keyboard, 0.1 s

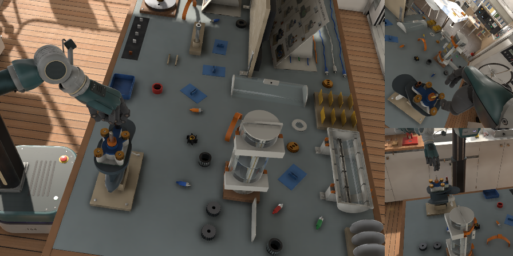R -150 821 672, 0 100 -1, 100 0 4, 38, tips 15 21 124, 24 73 125, 6 73 125, -10 40 67, -22 39 60. Camera 1163, 7 78 62, 100 -9 0

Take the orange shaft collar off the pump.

> f3 e3
